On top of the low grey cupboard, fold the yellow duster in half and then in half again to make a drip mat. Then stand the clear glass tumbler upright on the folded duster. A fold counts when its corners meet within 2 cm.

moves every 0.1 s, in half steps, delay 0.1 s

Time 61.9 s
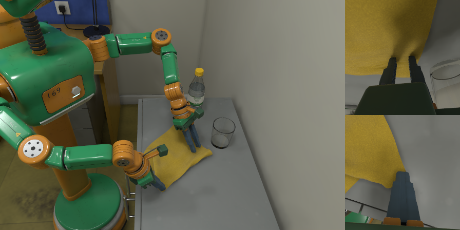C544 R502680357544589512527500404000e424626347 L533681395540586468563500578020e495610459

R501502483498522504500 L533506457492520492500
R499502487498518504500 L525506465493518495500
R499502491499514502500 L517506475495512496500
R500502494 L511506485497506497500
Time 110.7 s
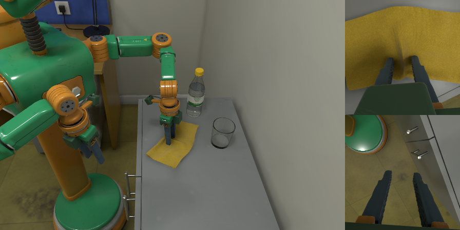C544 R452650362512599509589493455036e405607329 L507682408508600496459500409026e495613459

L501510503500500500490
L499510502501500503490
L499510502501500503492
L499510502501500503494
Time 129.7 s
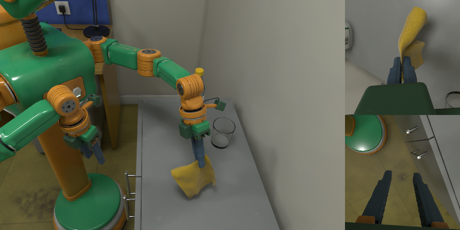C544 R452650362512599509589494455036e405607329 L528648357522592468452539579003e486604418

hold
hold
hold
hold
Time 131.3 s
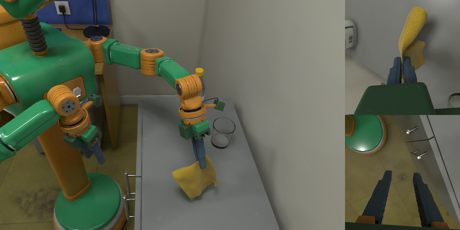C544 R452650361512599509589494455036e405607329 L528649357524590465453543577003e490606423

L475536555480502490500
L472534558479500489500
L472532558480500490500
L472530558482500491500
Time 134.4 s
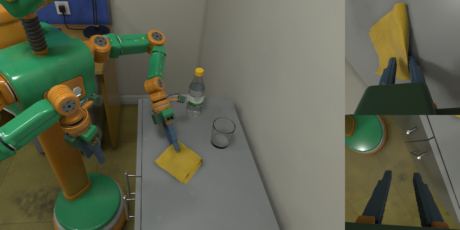C544 R452650362512599509589494455036e405607329 L512678395536574444461567563020e487619477

L483498525517500511500
L483494525521500513508
L488474519524500514500
L492458510526500515500
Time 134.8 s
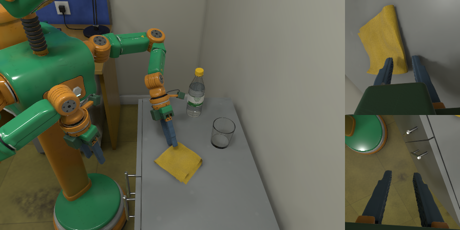C544 R452650362512599509589494455036e405607329 L509677400530583453457556571032e487617477

L495468502518500509500
L496488498
hold
L497498501500500500500
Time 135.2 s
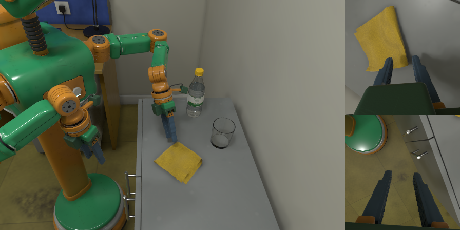C544 R452650362512599509589494455036e405607329 L508671401524590464453543577032e490616473

hold
hold
L507502494507492505504
L515504489513484510509
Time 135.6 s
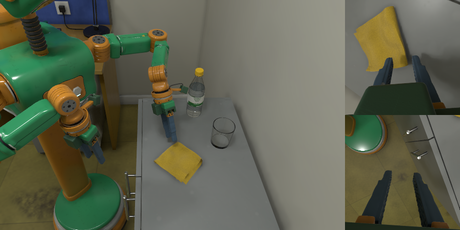C544 R452650362512599509589494455036e405607329 L508671401524590464453543577032e490615473

L519504484518480514500e524496436
L517504485518478514503e521490439
L513502490516478513500e515496443
L509500493514482512500e509500456
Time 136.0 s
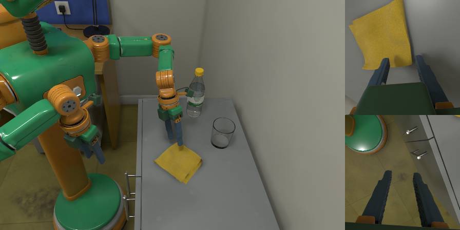C544 R452650362512599509589494455036e405607329 L512672398519596477439529574044e494615462

L503500497508488508500
hold
hold
hold
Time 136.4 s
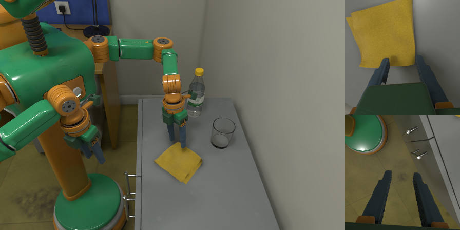C544 R452650362512599509589494455036e405607329 L513672397514598485431521570044e495615456

hold
L498512499
L496526500
L496530500
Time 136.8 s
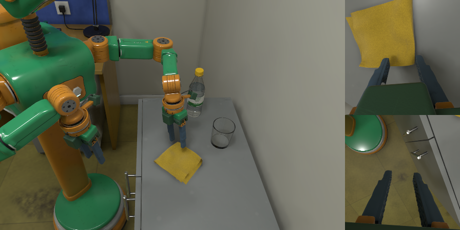C544 R452650362512599509589494455036e405607329 L513673397515598485431521570044e495615456

L497528501
L497522501
L497516501500500500489
L498508499
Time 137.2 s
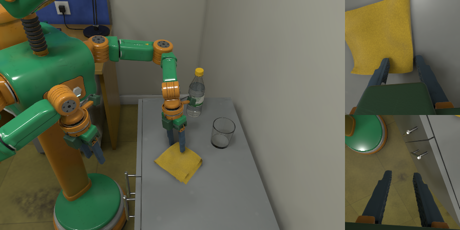C544 R452650362512599509589494455036e405607329 L513679397515598485431521570044e495617456

L498502499497502501490
L498498499497502503500
L497498501497500503490
L497500501497500503490
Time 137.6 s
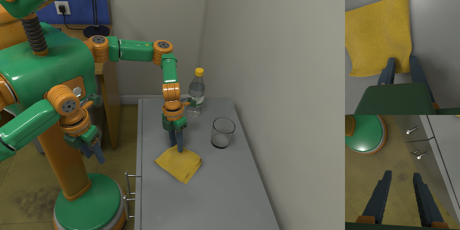C544 R452650362512599509589494455036e405607329 L513680397513598484432521570024e495618456

L497500501499500502493
L498500499500500500493
L498500499501500498500
L497502501503500499500
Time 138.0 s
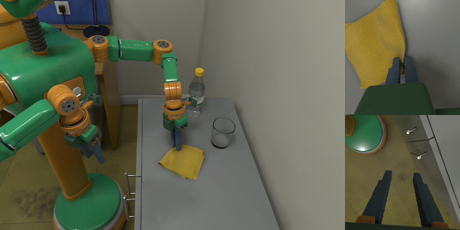C544 R452650362512599509589493455036e405607329 L513680397512598483431521570007e495618457

L497502501503500497500
hold
hold
hold
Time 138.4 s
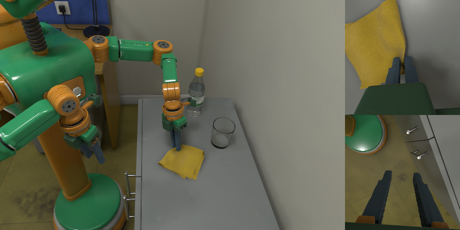C544 R452650362512599509589494455036e405607329 L513680397514598484432521570007e495618456

L497494503492500492500
L493490506483500482500
L491488507479500478500
L488490508477498477500
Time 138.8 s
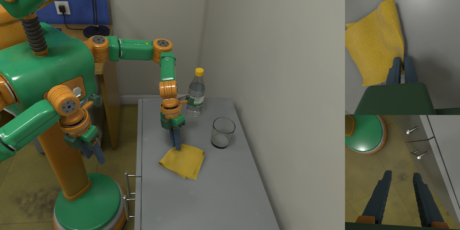C544 R452650362512599509589494455036e405607329 L513679397520596479433529569005e494618460

L489494506477498477500
L489498506477500477495
L489500506477500477500
L489502506477500477500
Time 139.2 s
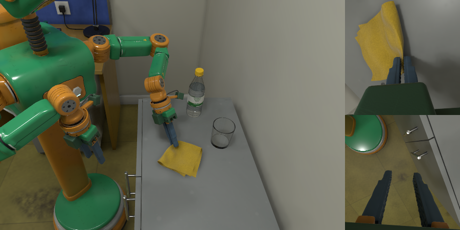C544 R452650362512599509589494455036e405607329 L511678399535586464440551562003e491619471

L490502504478500480500
L492502503481500483500
L493502501489500489500
hold
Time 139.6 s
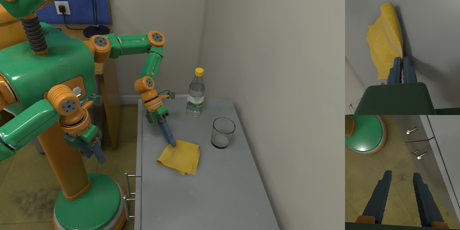C544 R452650362512599509589494455036e405607329 L509679400548573451449569552003e486620478

hold
hold
hold
hold
L497498501500500500513
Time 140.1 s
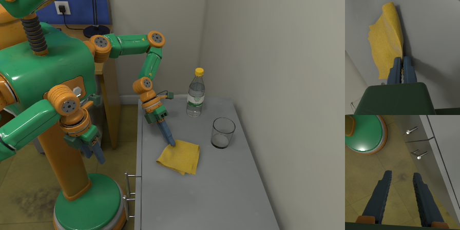C544 R452650362512599509589494455036e405607329 L509679400549572451449569552003e486620478

L497496503501500503521
L493494506507500505500
L487496512511500509500
L482496517514500512500
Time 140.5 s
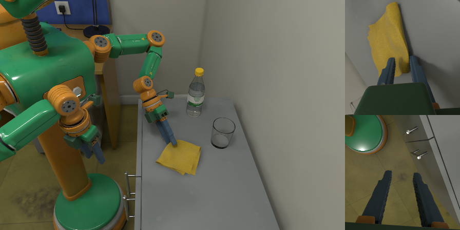C544 R452650362512599509589494455036e405607329 L509678401547575453448566554024e487619478

L478494521518500518508
L477488523521500522500
L478480521525500523508
L485468515527500524500
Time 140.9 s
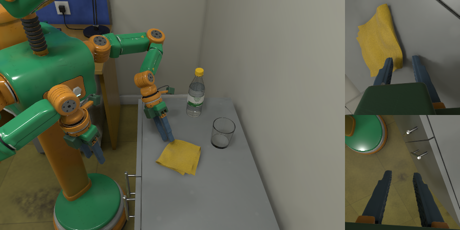C544 R452650362512599509589494455036e405607329 L505677405537584462441553560032e487617477

L490458509525500523500
L492468503517500516500
hold
hold
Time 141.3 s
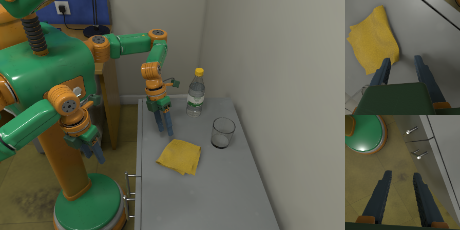C544 R452650362512599509589494455036e405607329 L503670407523594476434533567040e490615472

hold
L508496486502488505500
L519492469503476510497e520496452
L525492456504468510500e523494434
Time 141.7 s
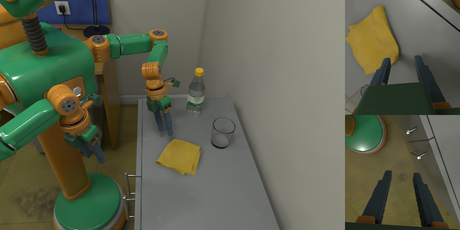C544 R452649362512599509589493455036e405607329 L504669405521595479429530564040e493615466

L525494450503468510500e519496428
L527496446502466512500e514500428
L529498445500466511500e509502426
L530502443500466511500e504500428
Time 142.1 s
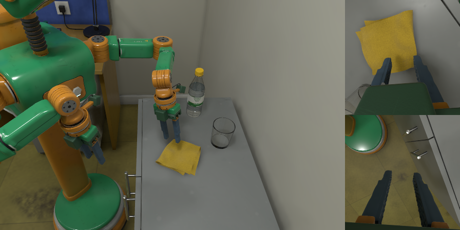C544 R452650362512599509589494455036e405607329 L509668396517597485416522549037e495614455

L529504440500466511497
L528508442498466510500
L528510442496466509500
L527516446496466509500
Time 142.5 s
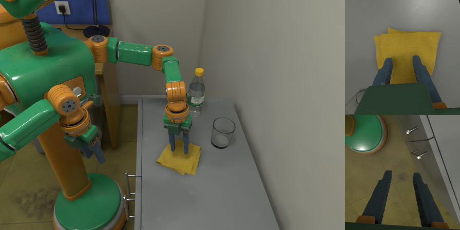C544 R452650362512599509589493455036e405607329 L516670383510599490404512524034e495614436

L524518452495466511500
L521522459494466510500
L518524466492468508500
L510516480497478503497
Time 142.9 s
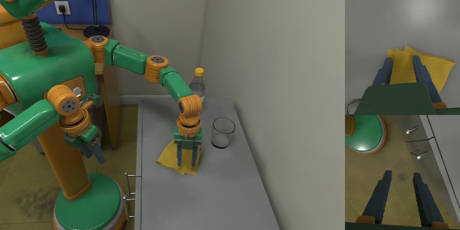C544 R452650362512599509589493455036e405607329 L521673374504599489400505503034e490615424

L502506494498492499497e485512474
Le495518491
L498500504e494520493
Le491516490
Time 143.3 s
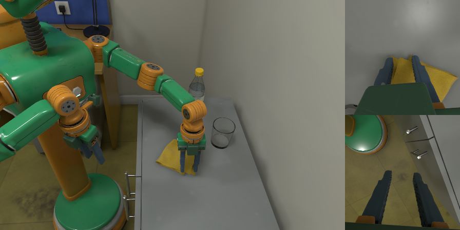C544 R452650362512599509589493455036e405607329 L522675371503599487400502494031e487617418

hold
L497500501e488508487
Le485512485
L496500505
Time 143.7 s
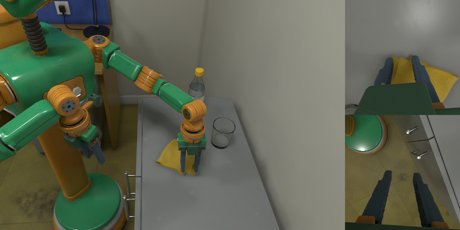C544 R452650362512599509589494455036e405607329 L522675371503599487400503494031e485620416

L498498504501498498500e487506490
L498498504e486504486
Le485504485
hold
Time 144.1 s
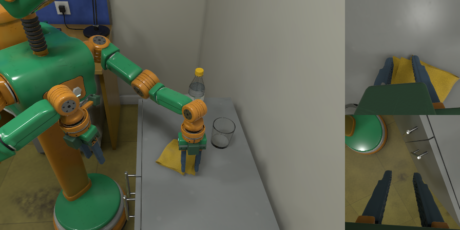C544 R452650362512599509589494455036e405607329 L522675371504599487400503494031e482622413

Le488498487
hold
L496500505e487494484
Le487490484
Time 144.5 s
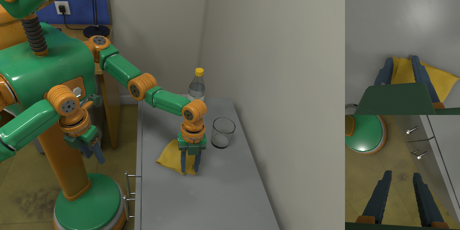C544 R452650362512599509589494455036e405607329 L522675371503599487400503494031e481622412

hold
Le491490490
L497504501500494500500
L497512497498486504500
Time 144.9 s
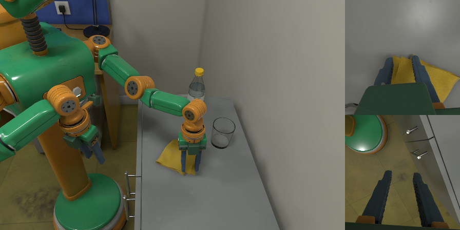C544 R452650362512599509589494455036e405607329 L523675371504599487400503494031e479621409

L499514497496484505500
L497508501
hold
hold
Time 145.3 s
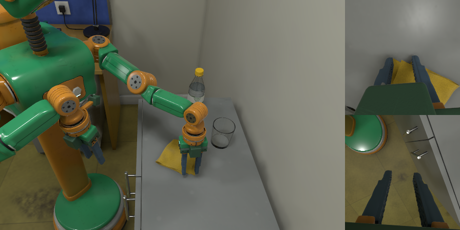C544 R452650362512599509589494455036e405607329 L523677370502599486401500486031e481618410

L498500499492500499500
L496504498483498499500e473546482
L494506500478498500500
L492508503478498500500
